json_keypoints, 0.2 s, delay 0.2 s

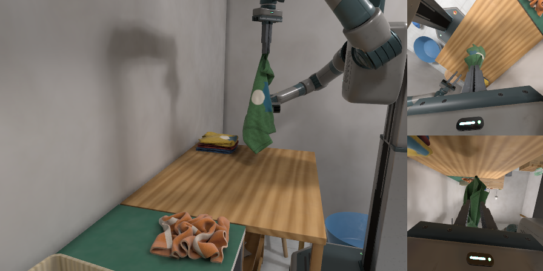R 469 -184 970, 3 98 -18, -100 4 8, 30. L 462 37 1293, -1 0 -100, 65 76 -1, 2. Base. Camera 318 1413 1254, 28 -93 -24, -96 -29 1
{"right": {"points": [466.2, -302.6, 991.3, 493.9, -185.5, 968.2, 444.5, -183.5, 972.2]}, "left": {"points": [462.9, 37.9, 1412.9, 469.2, 45.9, 1292.8, 454.7, 28.9, 1293.0]}, "base": [0.0, 0.0, 0.000]}

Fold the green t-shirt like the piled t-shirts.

{"right": {"points": [450.8, -299.2, 1017.4, 484.2, -184.9, 988.7, 438.1, -177.9, 1005.7]}, "left": {"points": [462.7, 38.0, 1413.1, 468.3, 45.1, 1293.1, 455.4, 29.9, 1293.2]}}
